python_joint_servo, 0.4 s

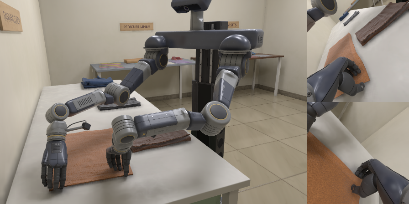R joints 0 68 -11 17 41 -61 -71, 723 -100 817, 14 -8 -99, 47 88 0, 30, tips 15 24 125, 21 69 125, 4 69 125, -12 69 121, -27 71 109. L joints 8 63 -58 42 87 -90 -91, 534 16 817, 0 0 -100, 47 88 0, 29, tips 15 -24 124, 21 -68 126, 4 -68 125, -13 -68 122, -28 -71 109. Torso joints 539. Base. Camera 1031 612 1301, -71 -64 -28, -66 75 -3
right.servo_j([-0.004, 1.194, -0.192, 0.296, 0.715, -1.058, -1.239])
right.gripper.move(0.030)
right.move_thumb(0.015, 0.024, 0.125)
right.move_index(0.021, 0.069, 0.125)
right.move_middle(0.004, 0.069, 0.125)
right.move_ring(-0.012, 0.069, 0.121)
right.move_little(-0.027, 0.071, 0.109)
left.servo_j([0.132, 1.108, -1.017, 0.737, 1.513, -1.565, -1.591])
left.gripper.move(0.029)
left.move_thumb(0.015, -0.024, 0.124)
left.move_index(0.021, -0.068, 0.126)
left.move_middle(0.004, -0.068, 0.125)
left.move_ring(-0.013, -0.068, 0.122)
left.move_little(-0.028, -0.071, 0.109)
torso.move(0.539)
base.move(0.000, 0.000, 0.000)

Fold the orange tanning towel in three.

right.servo_j([0.010, 1.170, -0.189, 0.327, 0.717, -1.071, -1.246])
right.gripper.move(0.018)
right.move_thumb(0.015, 0.030, 0.124)
right.move_index(0.021, 0.064, 0.125)
right.move_middle(0.004, 0.062, 0.125)
right.move_ring(-0.012, 0.063, 0.121)
right.move_little(-0.028, 0.063, 0.109)
left.servo_j([0.124, 1.103, -1.019, 0.742, 1.507, -1.558, -1.581])
left.gripper.move(0.016)
left.move_thumb(0.015, -0.030, 0.124)
left.move_index(0.021, -0.059, 0.126)
left.move_middle(0.004, -0.061, 0.125)
left.move_ring(-0.013, -0.061, 0.122)
left.move_little(-0.028, -0.063, 0.109)
